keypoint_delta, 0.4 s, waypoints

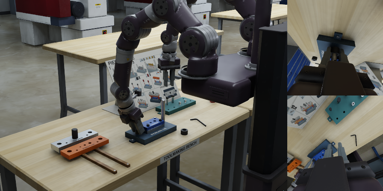R 117 552 1754, 0 100 0, 96 0 27, 20. L -27 688 1527, 31 90 31, -72 0 70, 29. Base. Camera 736, 0 33 94, 100 0 0

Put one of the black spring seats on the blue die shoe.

R500500500497501499505501502 L500503500521501481479501521 B500500500
